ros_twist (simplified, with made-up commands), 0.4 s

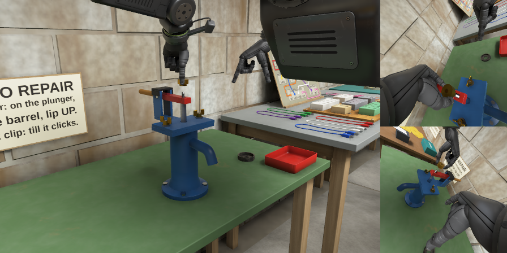R 431 -154 312, 0 0 -100, 65 76 0, 60, tips 12 -10 103, 13 88 104, 5 36 62, -8 34 55, -18 33 50. L 479 53 325, 1 0 -100, -87 49 0, 14, tips 13 -19 104, 13 -55 105, 6 -38 53, -8 -36 47, -18 -35 42. Base. Camera -193 462 414, 81 -52 -27, -55 -84 -2

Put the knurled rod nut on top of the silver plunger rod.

right_twist: {linear: {x: 0.000, y: 0.000, z: 0.000}, angular: {x: 0.00, y: 0.00, z: 0.00}}
right_gripper: {position: 0.060}
right_thumb: {thumb_x: 0.000, thumb_y: 0.000, thumb_z: 0.000}
right_index: {index_x: 0.000, index_y: 0.000, index_z: 0.000}
right_middle: {middle_x: 0.000, middle_y: 0.000, middle_z: 0.000}
right_ring: {ring_x: 0.000, ring_y: 0.000, ring_z: 0.000}
right_little: {little_x: 0.000, little_y: 0.000, little_z: 0.000}
left_twist: {linear: {x: 0.001, y: 0.002, z: -0.026}, angular: {x: 0.00, y: 0.00, z: 0.00}}
left_gripper: {position: 0.001}
left_thumb: {thumb_x: 0.000, thumb_y: 0.000, thumb_z: 0.000}
left_index: {index_x: 0.000, index_y: 0.000, index_z: 0.000}
left_middle: {middle_x: 0.000, middle_y: 0.000, middle_z: 0.000}
left_ring: {ring_x: 0.000, ring_y: 0.000, ring_z: 0.000}
left_little: {little_x: 0.000, little_y: 0.000, little_z: 0.000}
cmd_vel: {linear: {x: 0.000, y: 0.000}, angular: {z: 0.000}}
